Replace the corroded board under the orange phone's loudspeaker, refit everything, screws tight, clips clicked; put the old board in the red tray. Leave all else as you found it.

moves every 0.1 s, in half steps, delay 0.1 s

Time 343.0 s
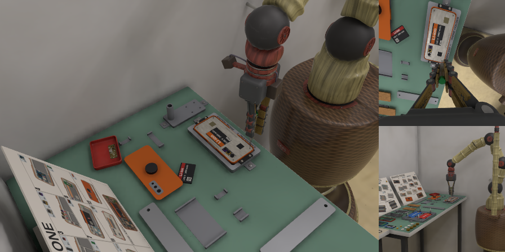C546 R530652393499600500554501584010e597529453

R501508502500544500500
R501502502500592500500
R499502503500614500500
R499502503500618500500
R500502504500618500500
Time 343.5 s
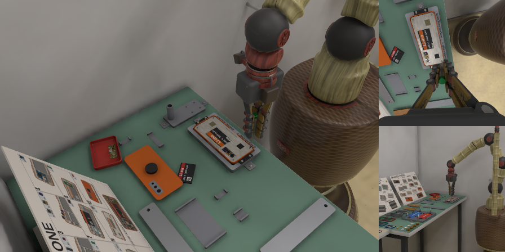C546 R530653393500600500593500537010e596529452

R500502504498618501500
R500502504498618501500
R500502504500618500500
R500502504500618500500
R501502506500620500500
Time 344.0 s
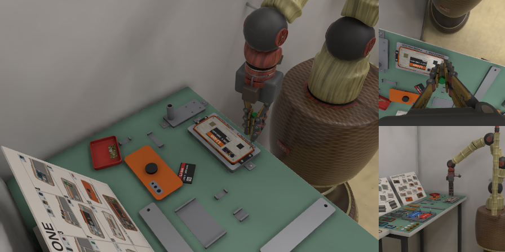C546 R530653393500600500577500436010e596529452

R501502506501620502500
R501502506503618501500
R503500505502618499500
R503500505500618500500
R505500504500618500500
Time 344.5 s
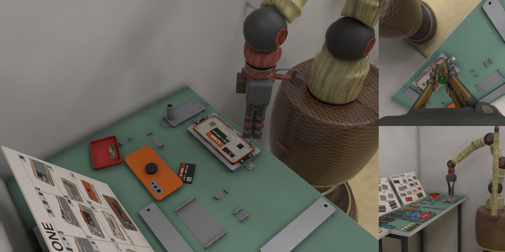C546 R530653393500600499478499402010e596529452

R505500504500618500500
R504500503502618499500
R504500503502618499500
R504500503500618500500
R502500504500618500500
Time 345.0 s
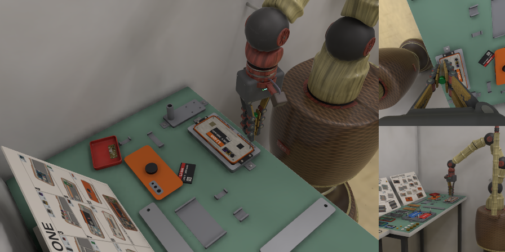C546 R530653393499600499404499473010e596529453

R502500504499618498500
R502500504500610500500
R502500504500568500500
R502500504502526499500
hold
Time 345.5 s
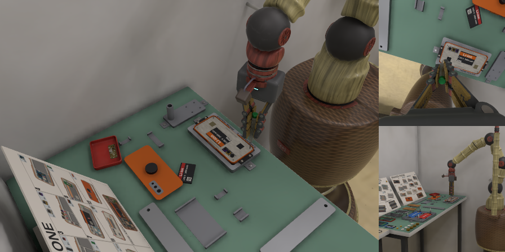C546 R530653393499600499416500554010e597529453

hold
R502494504
R502486504500492500500
R501486502500452500500
R499492503500408500500
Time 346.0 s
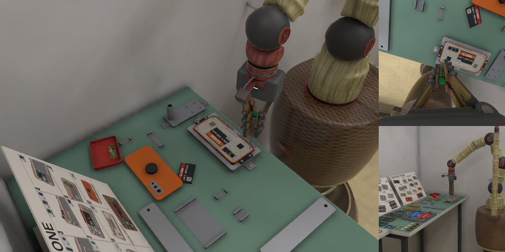C546 R530652393499600500413500550010e597529453

R500498504500386500500
R500498504499384498500
R500496504499384498500
R499496503498384501500
R499496503498384501500
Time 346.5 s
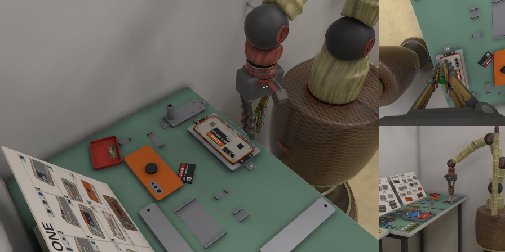C546 R530652393500600500413500450010e597528453

R499496503500384500500
R499496503500384500500
R499498503500382500500
R499498503500382500500
R501498502500384500500
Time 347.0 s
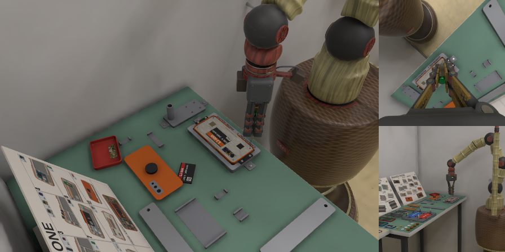C546 R530652393500600500503500400010e597529453

R500496500500384500500
R500496500500384500500
R501496502500384500500
R501498502500384500500
R501498502500384500500
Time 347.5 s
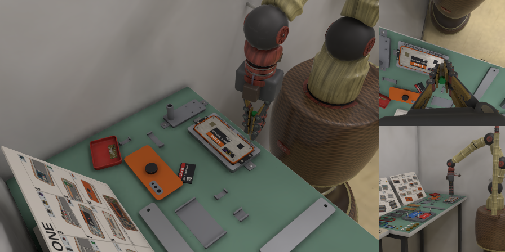C546 R530652393500600500590500456010e596529453

R501496502500384500500
R501496502500382500500
R501496502500382500500
R501498502500384500500
R501498502499392498500
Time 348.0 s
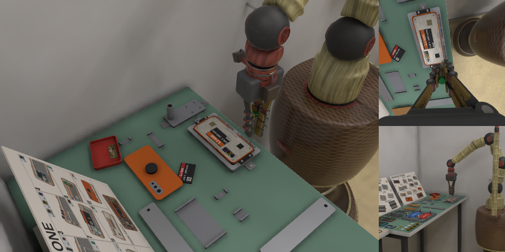C546 R530652392499600501581500559010e596529452

R502504504497432499500
R502510504498482501500
R502508504500544500500
R502500504500592500500
R500500504500614500500
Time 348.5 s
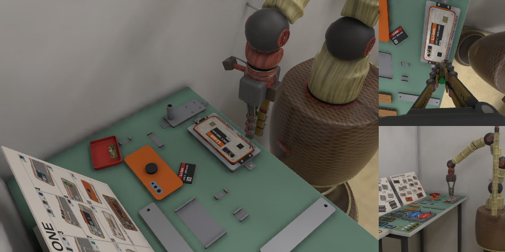C546 R530653392499600500569501572010e596529452

R500500504500618500500
R500500504500618500500
R500500504500618500500
R500500504500618500500
R501500506499618498500
